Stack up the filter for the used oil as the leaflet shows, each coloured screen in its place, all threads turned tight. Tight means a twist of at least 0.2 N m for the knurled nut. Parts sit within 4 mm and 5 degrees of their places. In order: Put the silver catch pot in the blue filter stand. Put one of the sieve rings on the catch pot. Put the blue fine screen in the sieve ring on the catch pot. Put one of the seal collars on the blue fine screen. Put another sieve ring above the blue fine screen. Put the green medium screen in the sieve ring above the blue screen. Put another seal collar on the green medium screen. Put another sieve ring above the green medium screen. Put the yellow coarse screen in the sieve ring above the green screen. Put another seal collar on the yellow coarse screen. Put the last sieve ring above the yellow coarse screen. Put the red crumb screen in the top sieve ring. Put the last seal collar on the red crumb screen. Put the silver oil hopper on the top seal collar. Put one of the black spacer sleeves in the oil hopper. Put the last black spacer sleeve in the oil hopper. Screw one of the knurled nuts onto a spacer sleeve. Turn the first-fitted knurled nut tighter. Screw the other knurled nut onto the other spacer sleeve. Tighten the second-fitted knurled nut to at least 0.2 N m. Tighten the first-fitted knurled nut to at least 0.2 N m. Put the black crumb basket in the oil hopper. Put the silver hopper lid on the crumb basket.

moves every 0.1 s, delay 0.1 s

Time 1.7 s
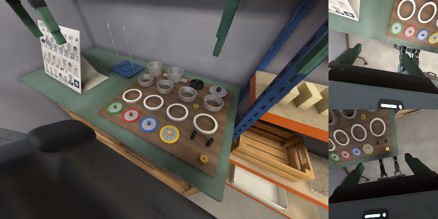C549 R537522295500600500587500451110e587496244 L417527340500600501588500452110e379487274 E529549

hold
R500498500 L500498500
R500492499e500503506 L500492500e494502504
R499485499e500501509 L500485499e491499507
R499480500501500500500e498494507 L499481500501500500500e492492506
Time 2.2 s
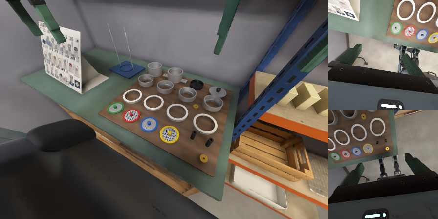C549 R537521295500600500587500451110e587497246 L417526340500600501588500452110e378489275 E529549

R500476500e496489505 L500476500e495487504
R500472499e494483502 L500472499e498484504
R499475499e495479499 L500475499e498483502
R499479500e497479497 L500480499e497483501
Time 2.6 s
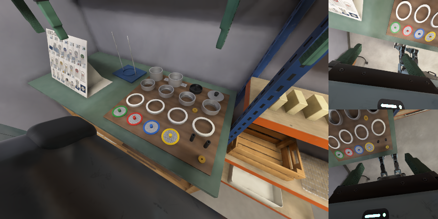C549 R538519297500600501587501451110e587503250 L418524342500600502588501452110e377494280 E529549

R500478500501500499500e497478496 L500478500500500499500e498481500
R500479499e497479496 L499479500e498481500
R500480499e497480496 L499480499e498481500
R500480500e496480496 L500480499501500500500e498480500
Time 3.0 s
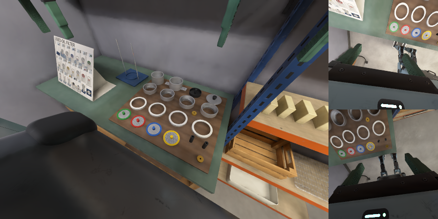C549 R540520301501600502587500451110e587503252 L420526345501600502588500452110e379496284 E529549

R499479500e495479496 L500479500e498479499
R499480500e495479495 L500480500e499478500
R500481500e495480494 L500481500e499478500
R501481500e494480494 L500481500e500477500
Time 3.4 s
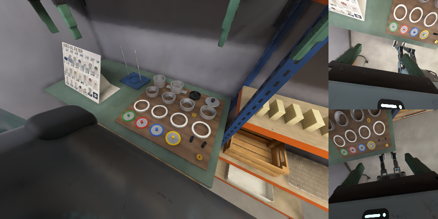C549 R543522306501600502587500451110e588505256 L423527350501600502588500452110e381498289 E529549

R501486501e494483494 L501485501499500500500e501478500
R501493503499500501500e495487494 L501492502499500501500e501480502
R502500504498500501500 L501500503499500501500e501490504
R501503502 L501502503e501499503
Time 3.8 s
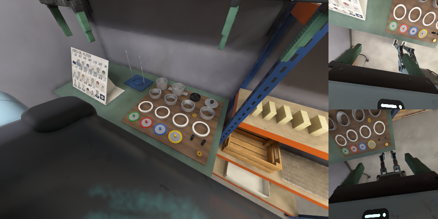C549 R547526314500600501587501451110e589508260 L427532358500600501588500452110e385499296 E529549

R501504501
hold
hold
R508498494e508495492
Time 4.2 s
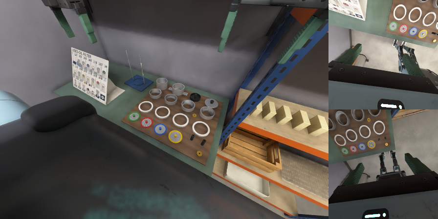C549 R547528314500600500587500451110e589508260 L427533359500600501588500452110e385498297 E529549

R518499490e517492484
R530499484e525486473
R538500478e530483464 L501499499
R542499475e529482460
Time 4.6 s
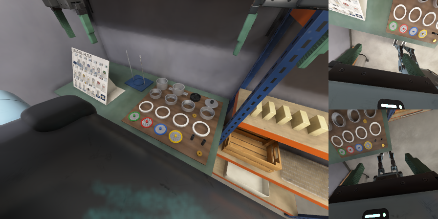C549 R557528309500600500587500451110e596505254 L427533359500600501588500452110e385498297 E529549

R543500475e526484459
R543498476e521485457 Le500497499
R543499476e521494463
R543501476e523506469
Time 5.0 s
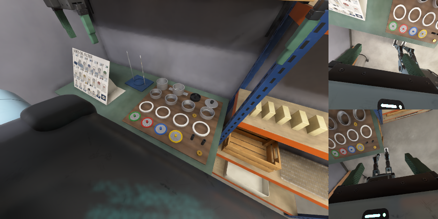C549 R577528299499600501587501451110e608498236 L428533359500600501588500452110e385498297 E529549

R543498476500500499500e521508471
R543498476e519509471
R539500477e515507473
R530498482e508499474
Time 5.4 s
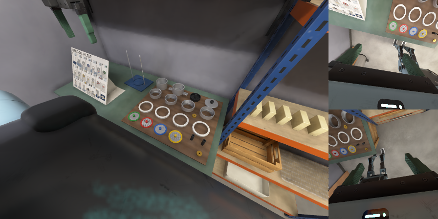C549 R595528287499600500587501452110e617501221 L427532359500600501588500452110e385498297 E529549

R520499488e504498483
R510499495
hold
hold
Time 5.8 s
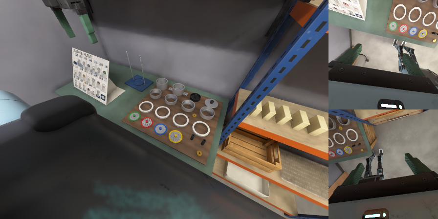C549 R603528283500600500588501452110e620502214 L427533359500600501588500452110e385498297 E529549

hold
hold
hold
R500500500
L499501500
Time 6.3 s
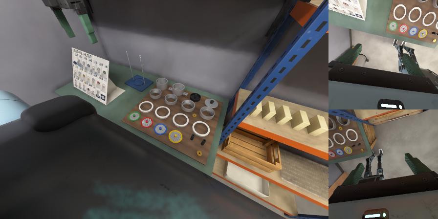C549 R603528283500600500587500452110e620501214 L427533359500600501588500452110e385498297 E529549

L497503500500499499500
L494506500499498498500
L492508499499497497500
L491510499499496496500
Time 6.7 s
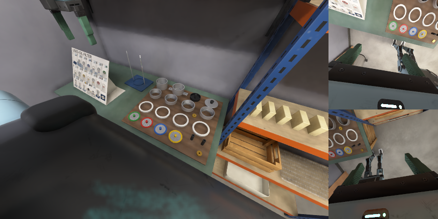C549 R603528283500600500587500452110e620501214 L425535359502600500589498454110e384499297 E529549

L490513499499496495500e488513496
L490516498498495495500e488514495
L491518498498495494500e487517496
L493522498498495493500e486521497
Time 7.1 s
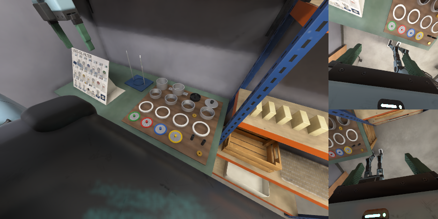C549 R603528283500600500587500452110e620501214 L421541358510599498591490461110e379505295 E529549

L495524498497495492500e486525498
L499528497496496492500e487528500
L504529497496497491500
L510530497496497490500
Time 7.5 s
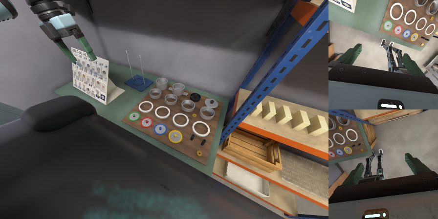C549 R603528283500600500587500452110e620501214 L419551357521598495592479467110e372516294 E529549

L516532497495498490500e493534506
L522531497495500491500e497536511
L529530496495502491500e500535512
L535528494495503491500e505534516
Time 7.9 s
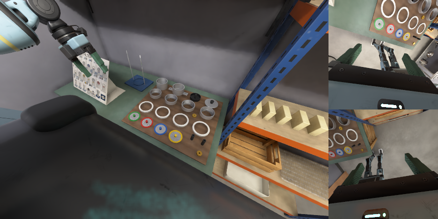C549 R603528283500600500587500452110e620502214 L428566356537592488588461471110e370532297 E529549

L541525493495504491500
L544519492495506493500
L546516491496508494500e517526524
L546512490498509495500e518518522
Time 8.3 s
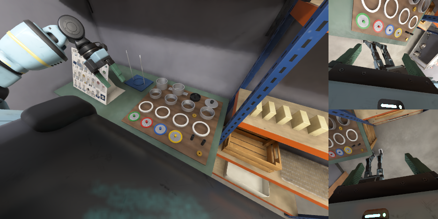C549 R602527283500600500587500452110e620501214 L446577353546586478580449468110e373546305 E529549

L547508488500510497500e522515524
L543505488501511499500e523509524
L537502490502511501500e524505523
L533499490503511502500e524501522
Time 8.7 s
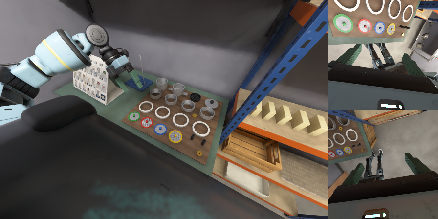C549 R603528283500600500587500452110e620501214 L465580348545585471573447456110e382552315 E529549

L530497491505511503500e524496520
L526497492506511505500e524493519
L523494493507511505500e523488517
L521495493507510506500e522487515
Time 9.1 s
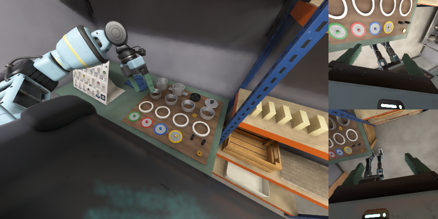C549 R603528283500600500587500452110e620501214 L477579345535589470567454442110e393552325 E529549

L519494494508509506500e522485514
L516493495508509506500e521482512
L513493496508508507500e520482510
L512492498509507507500e519480508
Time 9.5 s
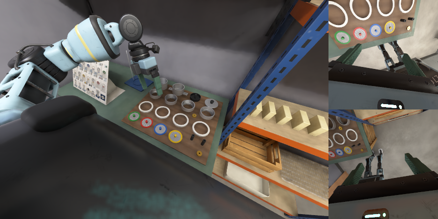C549 R603528283500600500587500452110e620501214 L486576342521595477561469427110e403545331 E529549

L510493498508506506500e517481506
L508494499508506506500e515482505
L506493500508505506500e513482503
L504494500507504505500e512484502
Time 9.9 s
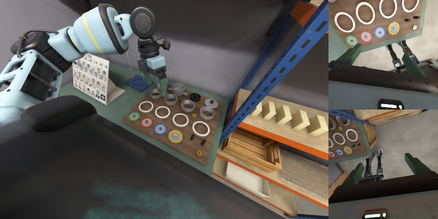C549 R603528283500600500587500452110e620501214 L490573341510599488556485418110e410536334 E529549

L503493500506503505500e509485501
L502496500505503504500e509488501
L503495501504502503500e507489500
L502496501503501503500e505491500
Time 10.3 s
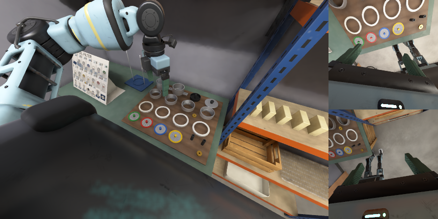C549 R603528283500600500587500452110e620501214 L492571341503600496553495415110e415530334 E529549

L501498500503501502500
L500500500
hold
hold
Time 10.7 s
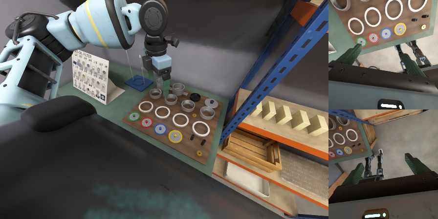C549 R602527283500600500587500452110e620501214 L492569342500600500552500414110e417527334 E529549

L500500500
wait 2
B499503495
B499508487
B498513478
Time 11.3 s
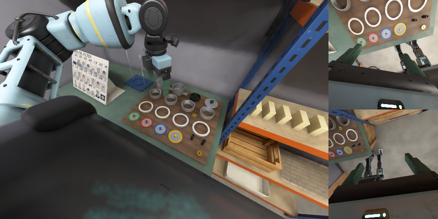C549 R603528283500600500587500452110e620501214 L492569342500600500552500414110e416527334 E529549

B497517470
B496522463
B496526456
B496529450
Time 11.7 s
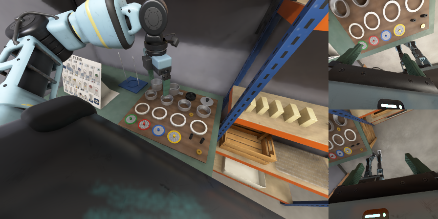C549 R603528283500600500587500452110e620501214 L492569342500600500552500414110e416527334 E529549

B495532445
B495534442
B495535439
B495536437
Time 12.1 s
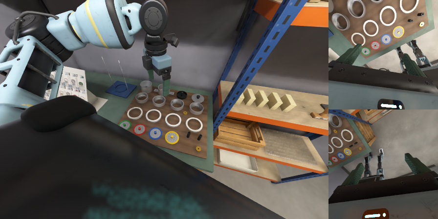C549 R603528283500600500587500452110e620501214 L492569342500600500552500414110e417527334 E529549

B495537437
B495536438
B495534441
B495533444
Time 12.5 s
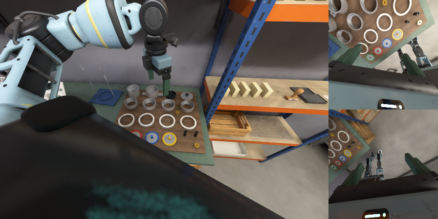C549 R603527283500600500587500452110e620501214 L492569342500600500552500414110e417527334 E529549

B495530449
B496527454
B497523460
B497519467
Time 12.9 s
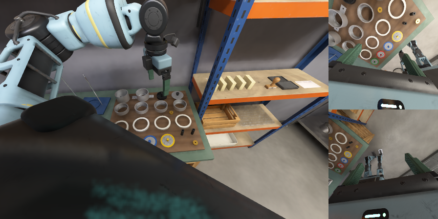C549 R603527283500600501587500452110e620501214 L492569342500600500552500414110e417527334 E529549

B497514475
B498509484
B499504493
hold
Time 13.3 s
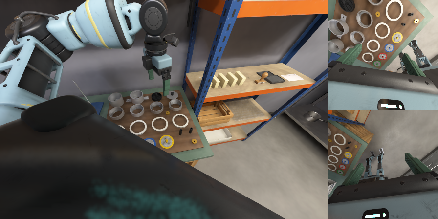C549 R603527283500600500587500452110e621501214 L492569342500600500552500414110e417527334 E529549

hold
hold
hold
hold
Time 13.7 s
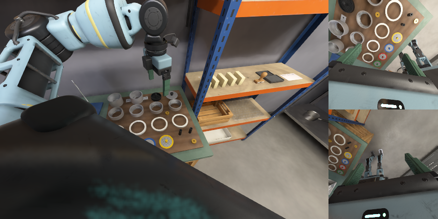C549 R603528283500600500587500452110e620501214 L492569342500600500552500414110e416527334 E529549

E512496
E538488
E571477
E597468
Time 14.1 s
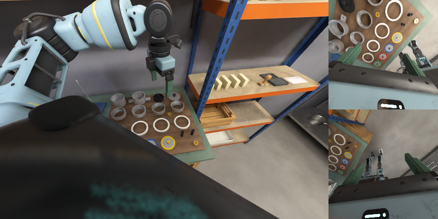C548 R605528277500600500585500447110e619502208 L498570342500600500547500412110e422528338 E532548

E607465
E597468
E569478
hold
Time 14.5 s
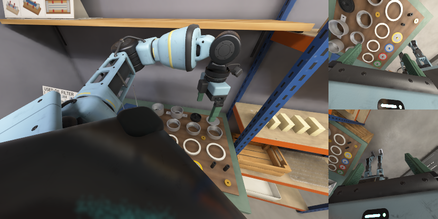C540 R615531227500600500555500417110e599505158 L544572330500600500506500400110e474530359 E557540

hold
hold
hold
hold
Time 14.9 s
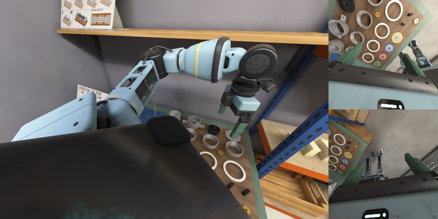C538 R614532212500600500544500410110e589505146 L557573323500600500493500400110e491531361 E564538

hold
L499501501500500500496
L496504508
L492509518
L487515529
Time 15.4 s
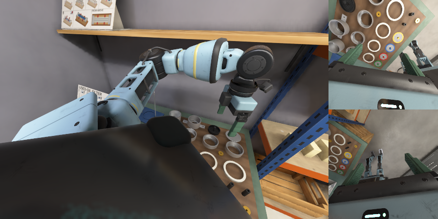C537 R614532212500600500544500410110e588505146 L556575326500600500493500400106e489532361 E564538

L483519537
L481521541
L481521541
L481521542e468510504
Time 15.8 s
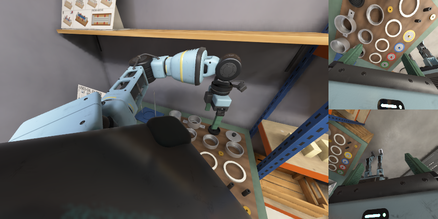C538 R614532212500600500544500410110e589505145 L548583342500600500493500400106e477538365 E564538

L481521542
L481520542
L481521542
L481522542
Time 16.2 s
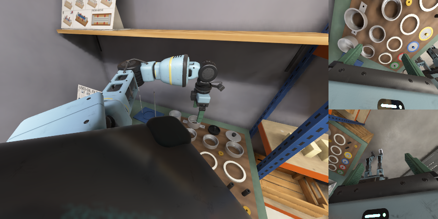C538 R614531212500600500544500410110e589505145 L540591359500600500493500400106e464543366 E564538

L481522542
L481521542
L481521542
L481521542
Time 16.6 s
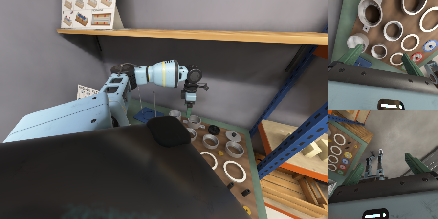C538 R614531212500600500544500410110e589505145 L530602380500600500493500400106e456547366 E564538

L481521543
L481522543e498501500
L482523541
L486526533
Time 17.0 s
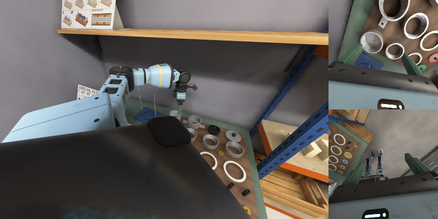C538 R614531212500600500544500410110e589505145 L521612399499600500493500400106e453549365 E564538

L489531522
L495526511
L500517503
L500508500
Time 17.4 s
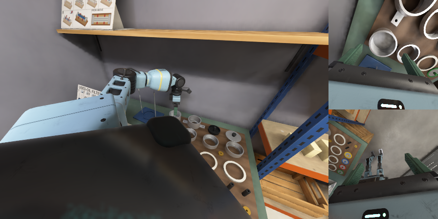C538 R614531212500600500544500410110e589505145 L517623407500600500493500400106e455551366 E564538

hold
L500500500
hold
L500501500
L501506500
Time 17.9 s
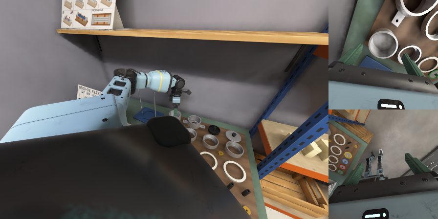C538 R614531212500600500544500410110e589505145 L517625407500600500493500400106e455552366 E564538

L501513500
L501519500
L501520501499500499500
L501517500
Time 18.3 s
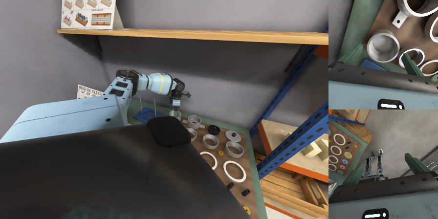C538 R614531212500600500544500410110e589505145 L518631407500600500493500400106e457553366 E564538

L500511500
L500505500
hold
hold
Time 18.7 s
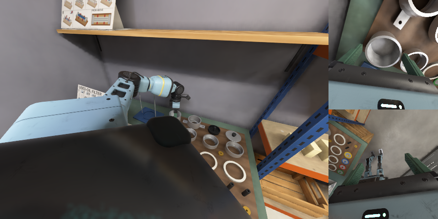C538 R614531212500600500544500410110e589505145 L518635407500600499493499400106e458555366 E564538

L500500500500500500476
hold
hold
hold
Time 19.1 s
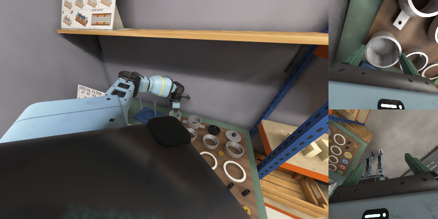C538 R614531212500600500544500410110e589505145 L518635407500600499493499400090e458555366 E564538

L500498500
L500489500501500500491
L499476500
L497461498500500500500
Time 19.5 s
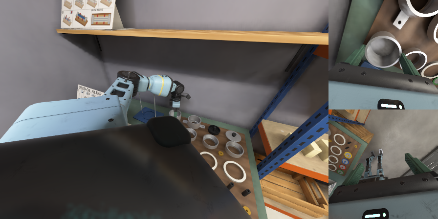C538 R613531212500600500544500410110e588505145 L518632407500600500493500400090e457554366 E564538

L494450495
L488448492
L482450488
L478453484
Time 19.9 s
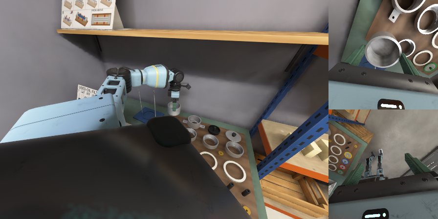C538 R614531212500600500544500410110e588505145 L514611404500600500493500400090e450550365 E564538

L475455481
L472456481
L470458482
L465463484
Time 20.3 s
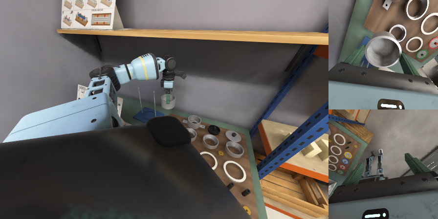C538 R614531212500600500544500410110e589505145 L502592396501600500493500400090e437548361 E564538

L459469488e470507487
L452478493e469511484
L449490498e469509481
L448500504e466501477
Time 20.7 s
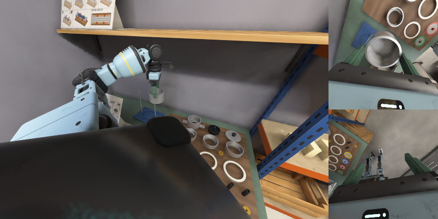C538 R613531212500600500544500410110e588505145 L486580392501600500493500400090e423551355 E564538

L449509508500500501500e468494476
L453512510e471488476
L459513510e477487479
L470510508
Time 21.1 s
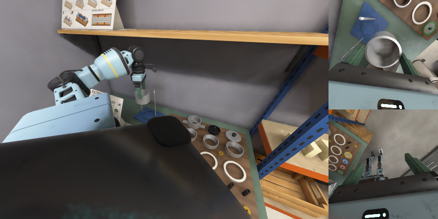C538 R614532212500600500544500410110e589505145 L462585395500600500493500400090e410549344 E564538

L482505505
L492502502
hold
hold
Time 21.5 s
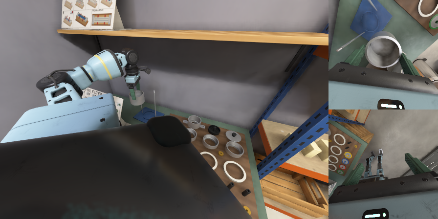C538 R614532212500600500544500410110e589505145 L455587397500600500493500400090e406547340 E564538

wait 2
L506500508
L511502519
L517505530
L522509538
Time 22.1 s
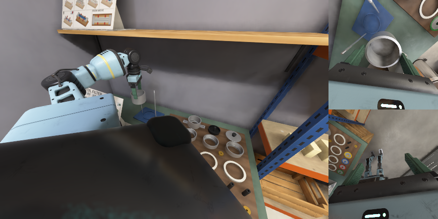C537 R614532212500600500544500410110e589505146 L457587401500600500493500400090e409547344 E564538

L521519536
L516530528
L509538515
L503543505
